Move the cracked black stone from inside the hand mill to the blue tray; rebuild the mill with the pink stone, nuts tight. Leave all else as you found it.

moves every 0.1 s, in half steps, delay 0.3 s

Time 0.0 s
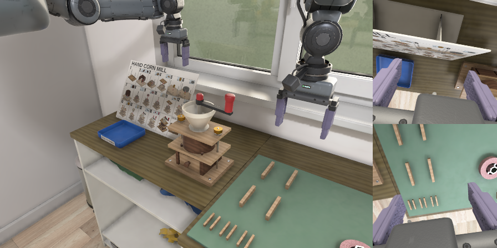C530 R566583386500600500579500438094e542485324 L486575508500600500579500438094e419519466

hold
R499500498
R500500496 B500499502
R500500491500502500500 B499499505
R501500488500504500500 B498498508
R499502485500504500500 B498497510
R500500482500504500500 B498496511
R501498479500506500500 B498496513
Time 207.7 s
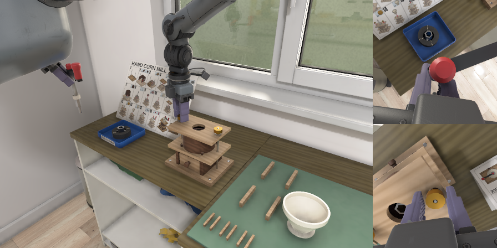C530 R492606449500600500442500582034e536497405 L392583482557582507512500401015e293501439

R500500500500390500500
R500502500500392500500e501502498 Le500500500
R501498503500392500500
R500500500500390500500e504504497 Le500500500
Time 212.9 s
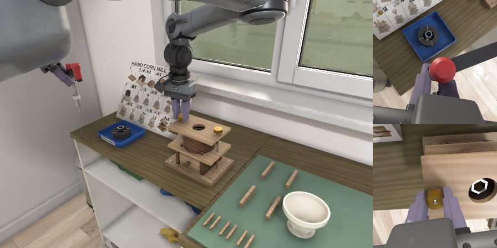C530 R492607449500600500584500445026e538511399 L392584482557582507512500401015e293500439

R500498500500500500510
R500498500500500500509
hold
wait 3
R499500502500484500500
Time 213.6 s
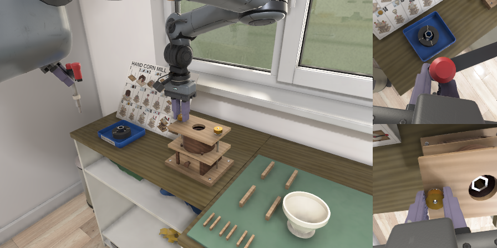C530 R492607449500600500582500443029e538511399 L392583482557582507512500401015e293500439

R499502502500454500500
R500502500500426500500
R500500500500404500500
R500498500500394500500e502478505
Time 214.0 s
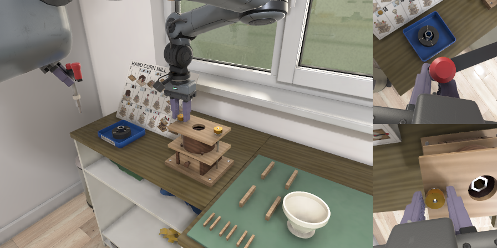C530 R492606449500600500585500447035e538511399 L392584482557582507512500401015e293500439

R500500500500392500500
R500500500500392500500e497478510
R500500500500390500500
R501498503500390500500
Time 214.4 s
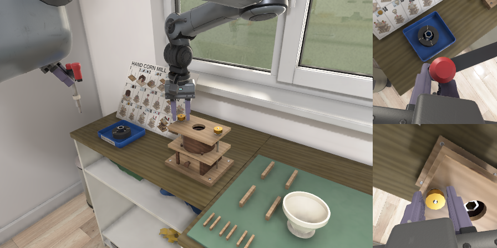C530 R492606449500600500599500511035e538508400 L392584482557582507512500401015e293500439

R500500500500392500500e494478510
R500500500500392500500
R500500500500392500500
R499500502500392500500e495478509
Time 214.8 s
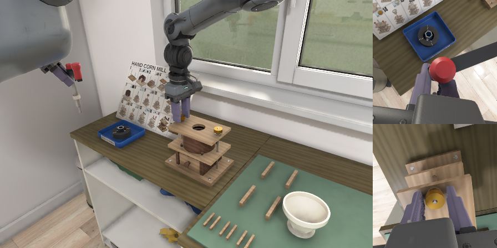C530 R492607449500600500559500581035e537504402 L392584482557582507512500401015e293500439

R500500500500390500500
R500500500500390500500e490474513
R500500500500392500500
R500498500500392500500
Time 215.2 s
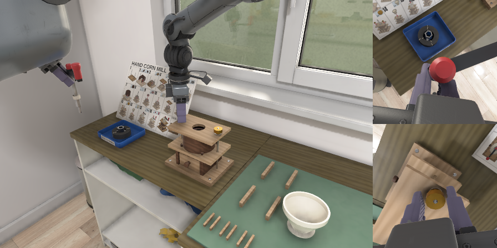C530 R492607449500600500481500598035e536499404 L392584482557582507512500401015e293500439

R500498500500390500500e495490504
R499500502500390500500
R500502500499392502500e501502498 Le500500500
R500500500500392500500
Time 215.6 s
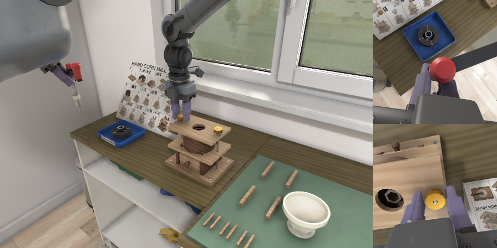C530 R492607449500600500415500552035e534494406 L392584482557582507512500401015e293500439

R503500499500392500500e501504498
R501498503500392500500
R500500500500392500500e504504497 Le500500500
R499498502502390501500
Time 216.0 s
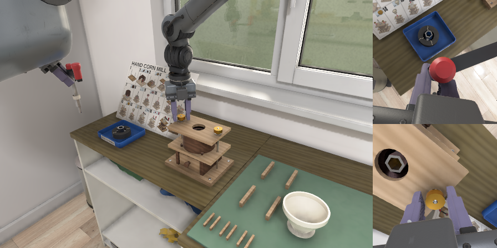C530 R492607449500600500404500472035e534493407 L392584482557582507512500401015e293500439

R500500500500390500500e502504497 Le500498500
R502500501500390500500
R500502500500392500500
R500500500500400500500
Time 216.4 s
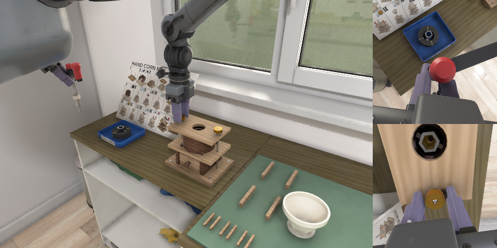C530 R492607449500600500455500411035e534493407 L392584482557582507512500401015e293500439

R500498500500414500500
R500498500500440500465
R499500502500472500500
hold
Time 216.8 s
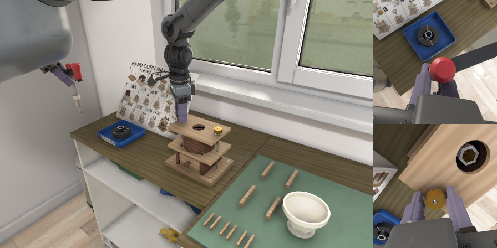C530 R492607449500600500533500406035e533490408 L392584482557582507512500401015e293500439

R500500500
hold
hold
hold
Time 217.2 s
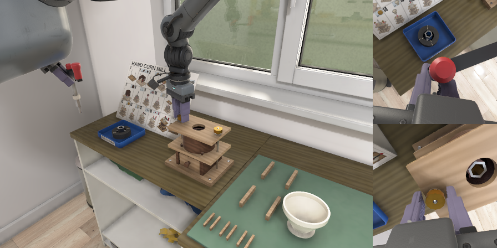C530 R492607449500600500558500418035e532489409 L392584482557582507512500401015e293500439

hold
R500500500500516500500
R500500500500546500500
R500500500500576500500
R500500500500596500500
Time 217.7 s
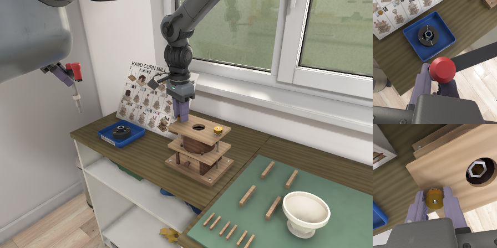C530 R492607449500600500558500418026e532489409 L392583482557582507512500401015e293500439

R500500500500604500500
R500500500500608500500e507522492
R500500500500608500500 Le500500500
R500500500500608500500
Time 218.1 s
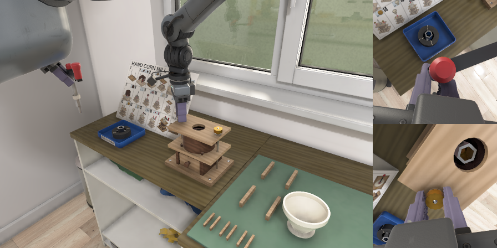C530 R492607449500600500510500400026e534493407 L392584482557582507512500401015e293500439

R500500500500610500500e509522489
R500500500500610500500
R500500500500608500500
R500500500500608500500
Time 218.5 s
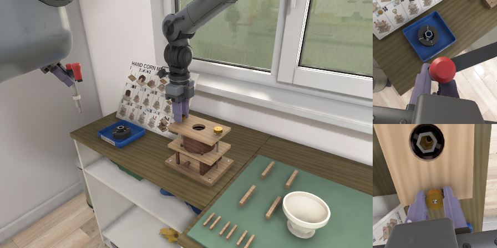C530 R492607449500600500434500425026e536498404 L392584482557582507512500401015e293500439

R500500500500610500500e505516491
R500500500500610500500
R499500502500610500500
R499500502500608500500
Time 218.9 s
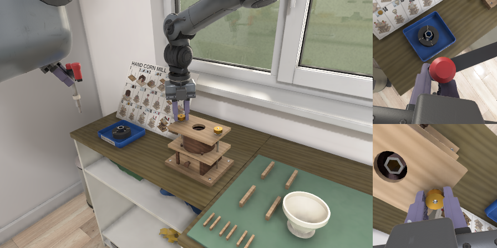C530 R492607449500600500400500498026e537503402 L392584482557582507512500401015e293500439

R499500502500608500500
R500500500500610500500
R500500500500610500500e501514494
R500500500500608500500e502492501
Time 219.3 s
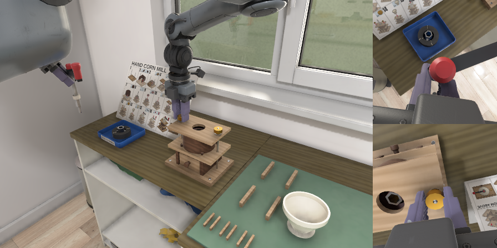C530 R492607449500600500431500572026e538508400 L392584482557582507512500401015e293500439

R499500502500608500500
R499500502500610500500e500500500
R499500502500610500500e499498502
R500500500500608500500
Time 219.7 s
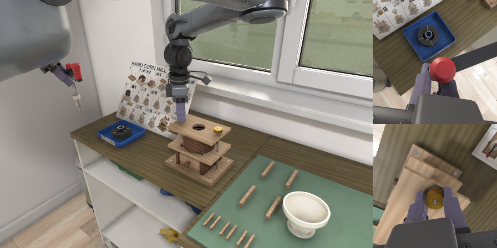C530 R492607449500600500506500600026e538510400 L392584482557582507512500401015e293500439

R500500500500608500500e500500500
R500500500500610500500e501490503
R500500500500610500500
R499500502500608500500
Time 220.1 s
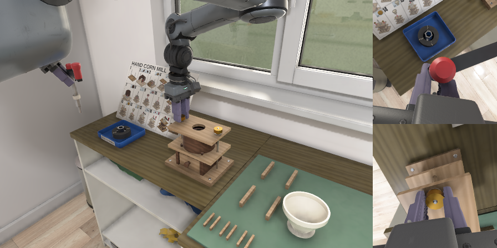C530 R492607449500600500578500563026e538511399 L392584482557582507512500401015e293500439

R499500502500602500500
R499500502500588500500
R500500500500560500500e498506499
R500500500500528500500
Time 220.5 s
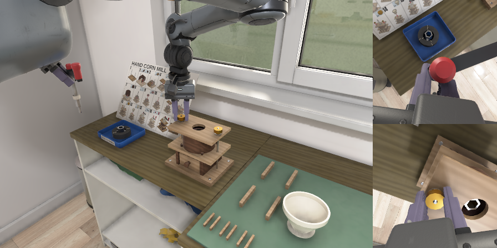C530 R492607449500600500599500486026e538512399 L392584482557582507512500401015e293500439

hold
hold
hold
R499500502500500500510
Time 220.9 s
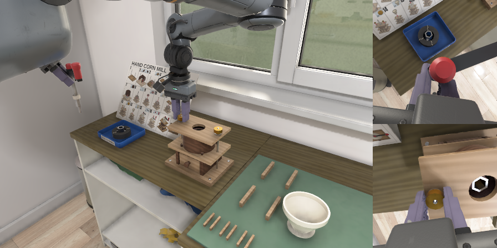C530 R492607449500600500582500443026e538514398 L392583482557582507512500401015e293500439

R499500502500500500508
hold
hold
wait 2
R500500500500482500500
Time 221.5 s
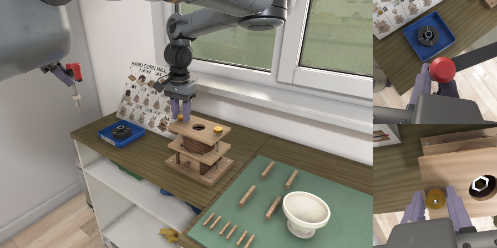C530 R492607449500600500582500443036e538514398 L392584482557582507512500401015e293500439

R500500500500452500500
R500498500500426500500
R502498501500406500500
R502500501500394500500e500478509
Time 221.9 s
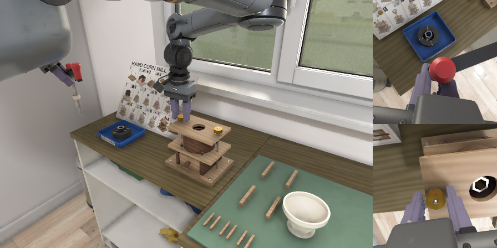C530 R492607449500600500585500447034e538514398 L392584482557582507512500401015e293500439

R500500500500392500500
R500498500500392500500
R500500500500390500500e497480510
R500500500500390500500
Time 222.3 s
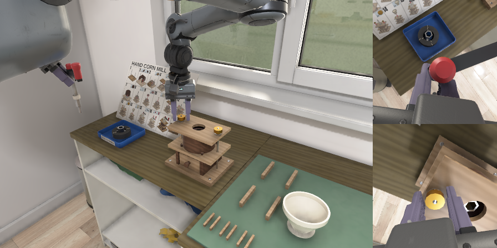C530 R492607449500600500599500511034e538511399 L392584482557582507512500401015e293500439

R499500502500392500500
R500500500500392500500e498478508
R499500502500390500500
R500500500500390500500
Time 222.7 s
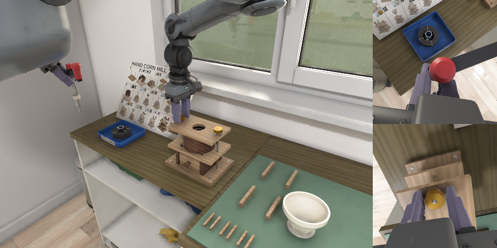C530 R492607449500600500559500581034e538506401 L392583482557582507512500401015e293500439

R500500500500392500500e494474510
R500498500500392500500
R500498500500392500500
R500500500500390500500
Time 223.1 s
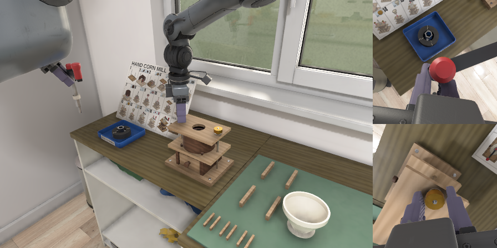C530 R492607449500600500480500598034e537502403 L392584482557582507512500401015e293500439

R500500500500390500500e492476509
R500500500500392500500
R500500500499392502500
R499500502499392502500e496490503 Le500498500
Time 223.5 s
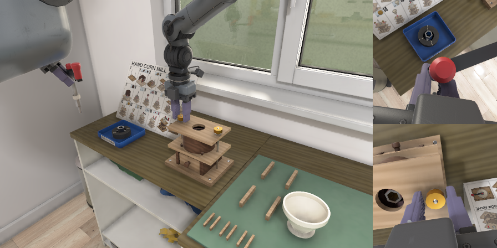C530 R492607449500600500414500552034e535497405 L392584482557582507512500401015e293500439

R501500503502392501500e503504499
R500500500502390501500
R501500498500390500500e501502498 Le500500500
R499498502500392500500
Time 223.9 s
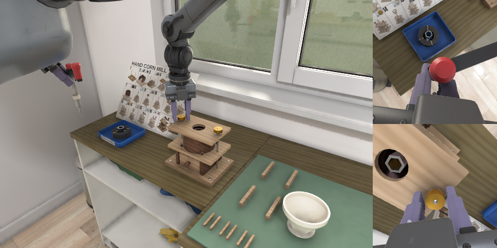C530 R492607449500600500404500473034e534493407 L392584482557582507512500401015e293500439

R500500500500392500500e501504498 Le500500500
R501498503500390500500
R500502500500390500500
R499500502502398501500
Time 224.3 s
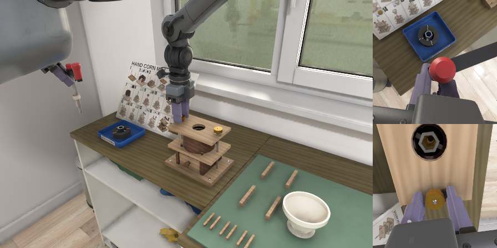C530 R492607449500600500455500411034e534493407 L392584482557582507512500401015e293500439

R500500500500414500500
R502498501500440500466
R500500500500472500500
hold
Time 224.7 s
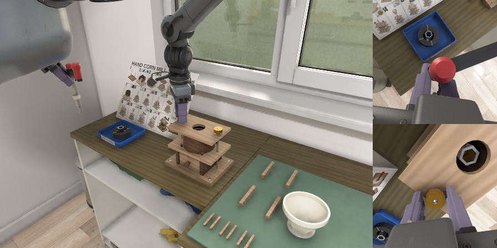C530 R492607449500600500534500406034e533490408 L392583482557582507512500401015e293500439

hold
hold
hold
R500500500500516500500
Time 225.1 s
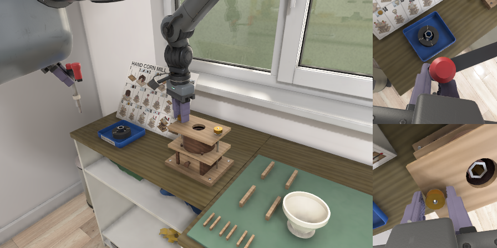C530 R492607449500600500558500419029e532488409 L392584482557582507512500401015e293500439

R500500500500544500500
R500500500500572500500
R500500500500590500500
R500500500500598500500
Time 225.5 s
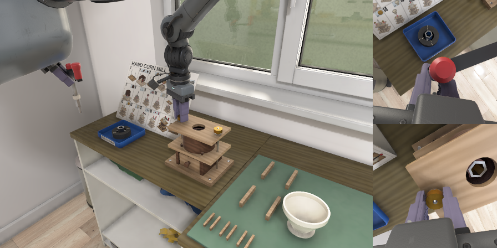C530 R492607449500600500554500416025e532489409 L392584482557582507512500401015e293500439

R500500500500602500500
R500500500500602500500
R500500500500602500500
R499500502500602500500
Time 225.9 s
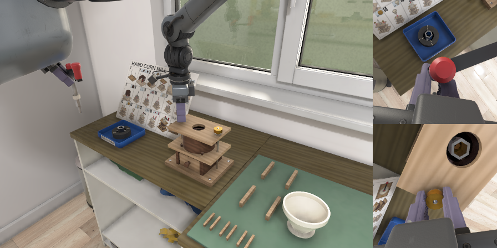C530 R492607449500600500494500400025e534493407 L392583482557582507512500401015e293500439

R499500502500602500500
R499500502500602500500e504514493
R499500502500602500500
R499500502500602500500
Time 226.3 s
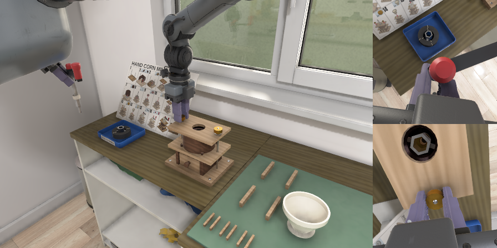C530 R492607449500600500426500433025e536499404 L392584482557582507512500401015e293500439

R499500502500604500500
R499500502500604500500
R499500502500602500500
R499500502500602500500
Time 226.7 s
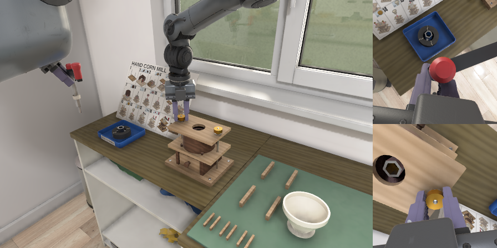C530 R492607449500600500400500504025e537503402 L392584482557582507512500401015e293500439

R499500502500602500500e501514494
R501500503500602500500
R501500503500602500500
R499500502500602500500e501502498
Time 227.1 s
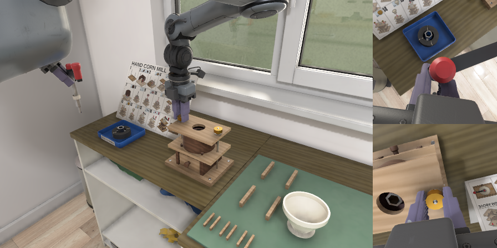C530 R492607449500600500432500573025e538508400 L392584482557582507512500401015e293500439

R500500500500602500500e501492503
R500500500500604500500
R500500500500604500500e500500500
R500500500500602500500
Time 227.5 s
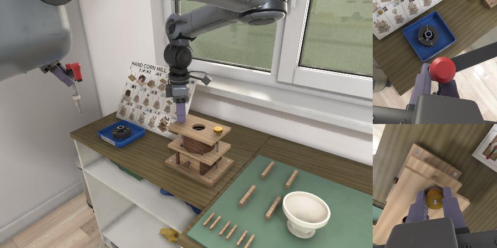C530 R492607449500600500503500600025e538511399 L392584482557582507512500401015e293500439

R500500500500602500500e500498500
R500500500500604500500e501492503
R500500500500604500500
R500500500500596500500
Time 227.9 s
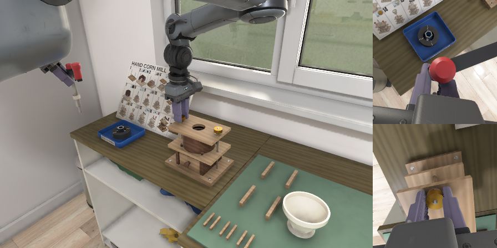C530 R492607449500600500572500569025e538511399 L392583482557582507512500401015e293500439

R500500500500584500500e501510494
R500500500502560501500
R500500500500530500500
hold
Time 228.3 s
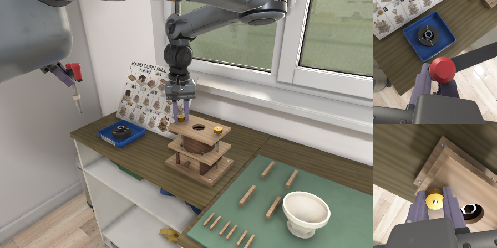C530 R492607449500600500600500502025e538512399 L392584482557582507512500401015e293500439

hold
R500500500500506500511
hold
hold
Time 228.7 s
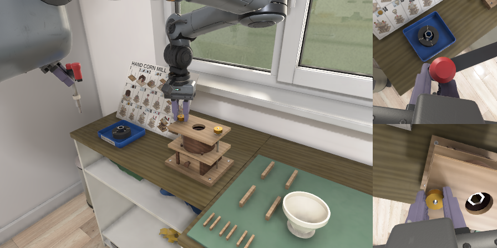C530 R492607449500600500597500478025e538512399 L392584482557582507512500401015e293500439

hold
hold
hold
R499498502500500500500
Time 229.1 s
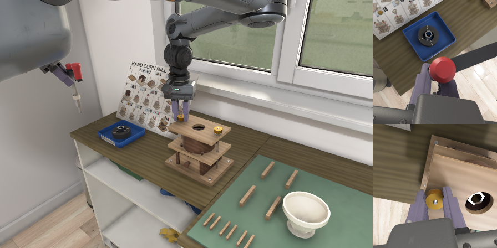C530 R492607449500600500597500477030e538512399 L392584482557582507512500401015e293500439

R499488502500492500500e503482504
R500478500500478500500e505464507
R502472501500450500500e506462506
R504470497500422500500e506466501
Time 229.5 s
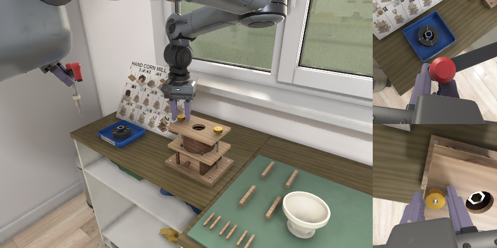C530 R492607449500600500597500476036e538512399 L392584482557582507512500401015e293500439

R510470494500406500500e510468494
R516472488500400500500e516468488 Le499506497
R516482488500400500500e513472489
R513490489500400500500
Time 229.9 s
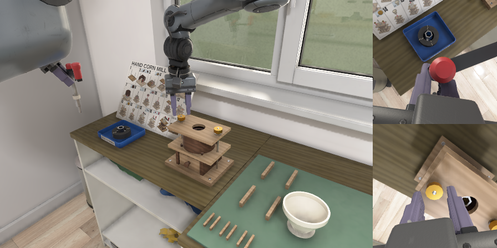C530 R493600448500600500598500521036e539505400 L392583482557582507512500401015e293500439

R516496488500398500500
R522498485500398500500
R524500481500400500500e515478481
R525500480500400500500
